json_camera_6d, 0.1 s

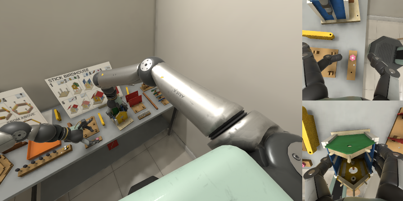R -233 82 755, 0 67 74, 73 -51 46, 88, tips 0 -55 144, 23 50 147, 0 51 147, -23 50 147. L -336 205 635, 45 31 84, 57 63 -53, 60, tips 0 46 144, 23 -100 131, 0 -31 132, -23 -102 129. Base. Camera 681, 0 -67 -74
{"right": {"position": [-0.233, 0.082, 0.755], "rotation": [-0.687, -0.537, 0.490, 0.727, -0.509, 0.461], "gripper": 0.088, "thumb": [0.000, -0.055, 0.144], "index": [0.023, 0.050, 0.147], "middle": [0.000, 0.051, 0.147], "ring": [-0.023, 0.050, 0.147]}, "left": {"position": [-0.336, 0.205, 0.635], "rotation": [0.691, -0.715, -0.107, 0.567, 0.627, -0.535], "gripper": 0.060, "thumb": [0.000, 0.046, 0.144], "index": [0.023, -0.100, 0.131], "middle": [0.000, -0.031, 0.132], "ring": [-0.023, -0.102, 0.129]}, "base": [0.000, 0.000, 0.000]}

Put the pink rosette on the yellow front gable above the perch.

{"right": {"position": [-0.233, 0.082, 0.755], "rotation": [-0.687, -0.537, 0.490, 0.727, -0.506, 0.464], "gripper": 0.073, "thumb": [0.000, -0.020, 0.141], "index": [0.023, 0.044, 0.147], "middle": [0.000, 0.011, 0.140], "ring": [-0.023, 0.044, 0.147]}, "left": {"position": [-0.337, 0.208, 0.637], "rotation": [0.713, -0.698, -0.068, 0.559, 0.624, -0.546], "gripper": 0.044, "thumb": [0.000, 0.037, 0.134], "index": [0.023, -0.103, 0.128], "middle": [0.000, -0.022, 0.130], "ring": [-0.023, -0.102, 0.130]}, "base": [0.000, 0.000, 0.000]}
